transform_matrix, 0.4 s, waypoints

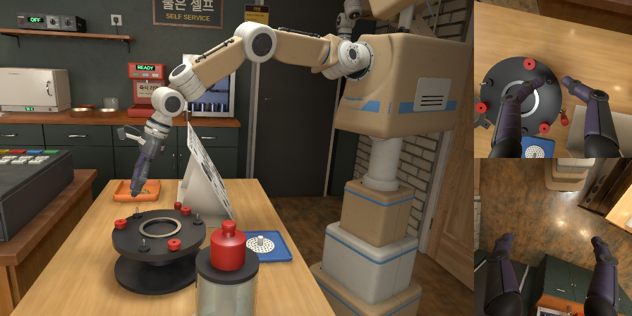R 384 -139 474, 0 0 -100, 0 100 0, 126, tips 0 -74 146, 0 74 147. L 108 877 179, 6 37 -93, 99 -16 0, 28, tips 0 23 146, 0 -22 146. Base. Camera -655 1046 480, 82 -51 -27, -52 -86 4
right matrix: -1.000 0.000 -0.002 0.384 0.000 1.000 -0.002 -0.139 0.002 -0.002 -1.000 0.474; gripper: 0.126; thumb: 0.000 -0.074 0.146; index: 0.000 0.074 0.147
left matrix: 0.150 0.987 0.064 0.108 0.915 -0.163 0.368 0.877 0.373 0.004 -0.928 0.179; gripper: 0.028; thumb: 0.000 0.023 0.146; index: 0.000 -0.022 0.146
base: 0.000 0.000 0.000

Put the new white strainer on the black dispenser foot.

right matrix: -1.000 0.000 -0.001 0.384 0.000 1.000 -0.001 -0.139 0.001 -0.001 -1.000 0.474
left matrix: 0.152 0.987 0.059 0.109 0.917 -0.163 0.365 0.877 0.370 -0.001 -0.929 0.180; gripper: 0.029; thumb: 0.000 0.024 0.146
base: -0.004 -0.013 0.059
